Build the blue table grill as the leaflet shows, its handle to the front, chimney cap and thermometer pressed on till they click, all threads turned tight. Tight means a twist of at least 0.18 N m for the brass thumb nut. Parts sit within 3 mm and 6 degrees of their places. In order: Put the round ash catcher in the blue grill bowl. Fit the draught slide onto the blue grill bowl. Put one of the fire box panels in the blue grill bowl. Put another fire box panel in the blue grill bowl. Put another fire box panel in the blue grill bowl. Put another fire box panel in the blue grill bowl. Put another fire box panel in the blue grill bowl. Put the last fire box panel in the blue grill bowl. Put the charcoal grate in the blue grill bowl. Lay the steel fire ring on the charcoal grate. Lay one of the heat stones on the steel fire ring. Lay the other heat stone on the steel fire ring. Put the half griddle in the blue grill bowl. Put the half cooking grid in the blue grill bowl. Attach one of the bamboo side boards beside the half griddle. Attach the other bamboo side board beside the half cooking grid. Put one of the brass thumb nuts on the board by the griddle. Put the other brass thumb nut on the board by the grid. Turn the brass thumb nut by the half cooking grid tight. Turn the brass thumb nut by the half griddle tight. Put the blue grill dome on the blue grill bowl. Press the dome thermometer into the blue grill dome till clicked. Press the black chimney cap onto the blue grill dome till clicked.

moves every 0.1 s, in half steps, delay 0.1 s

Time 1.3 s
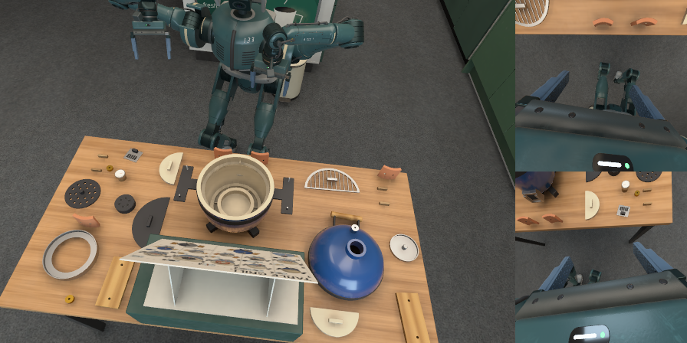C556 R410702512505584446400500490110e364687593 L521703477500600500405500531110e590660506

hold
R500500500
hold
hold
hold
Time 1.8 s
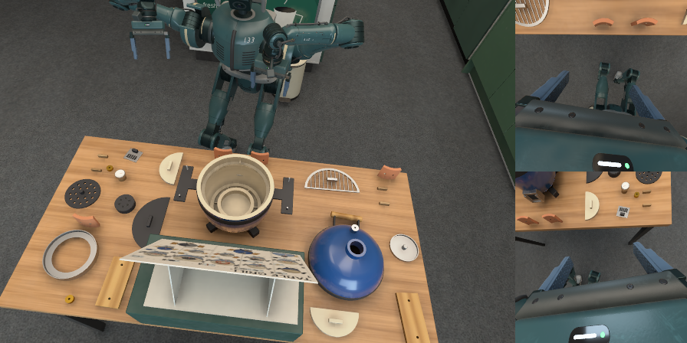C556 R410702512506584446401500490110e364689594 L521703477500600500405500531110e590660506

L501500498
L500500496496500502500
L502498489495502504500
L502496485492502505500e509498512
L503496479489502507500e510496518
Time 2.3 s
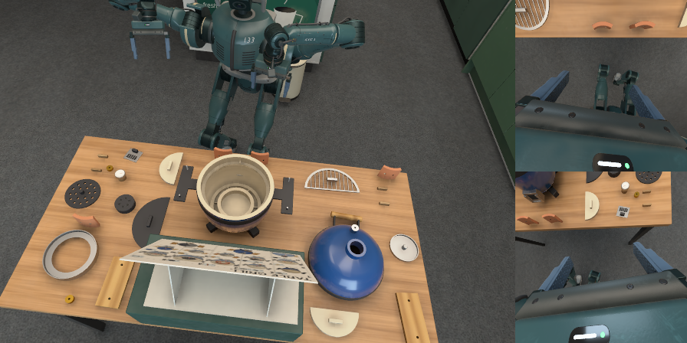C556 R410702512506584446401500490110e364689594 L521703474497600497405498532110e591661507

L506494475485504510500e516498519
L508492472482504510500e520500521
L509490466479504511500e521502524
L509488461477506512500e524504526
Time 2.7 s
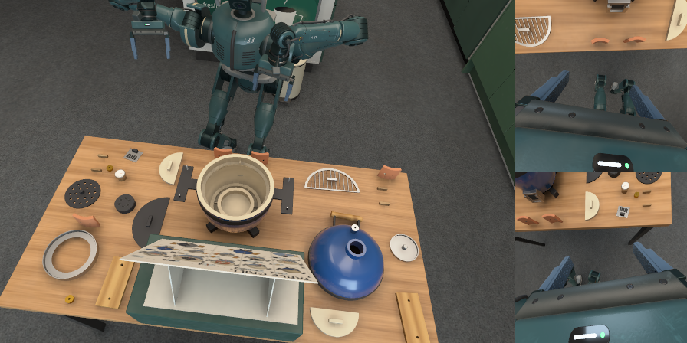C556 R410702512506584446401500490110e364689594 L522701469491599486406496534110e593660510

L512484456471508513500e526506530
L516480454468510514500e530508532
L519474453467512513500e530510532
L520470451463514511500e530514535
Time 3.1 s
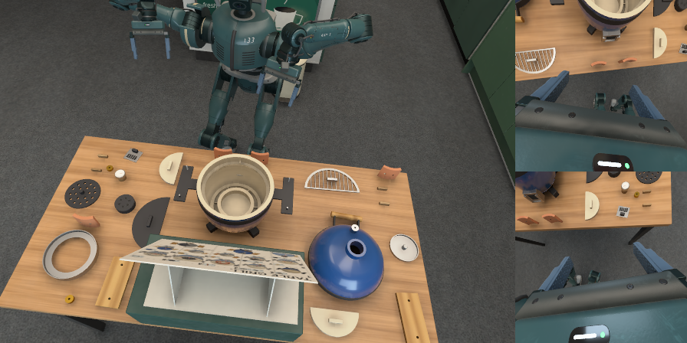C556 R410702512506584446401500490110e364689594 L526697458478590463410495543110e601662518

L522466452459514510500e532518536
L524460452454516510500e534522537
L525456454454518507500e533524534
L523452458452518506500e531528533
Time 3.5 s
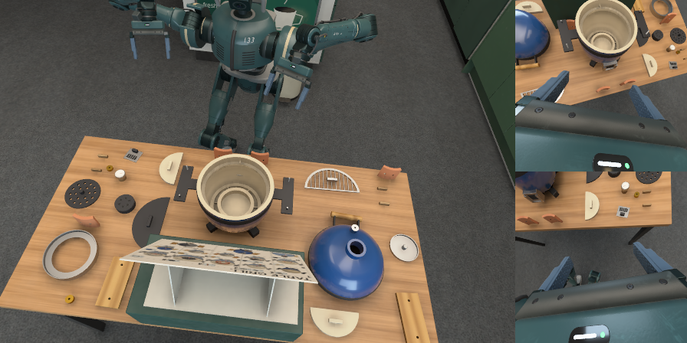C556 R410702512506584446401500490110e364689594 L531689448467574442415504553110e606666524

L523448462449520504500e533534531
L521446468443520501500e532540529
L519442476442522500500e531544526
L514440485438522498500e527546521
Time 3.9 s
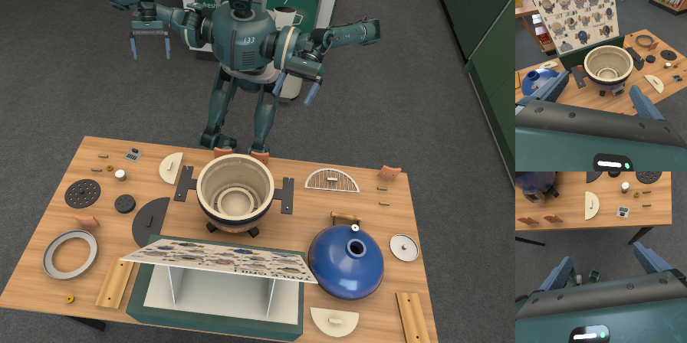C556 R410702512506584446401500490110e364689594 L536678441455545423424526560110e613673531

L509438494435522496500e526550518
L502438504432522492500e522550511
L495436516427522489500e520554505
L488436528423520488500e515554498
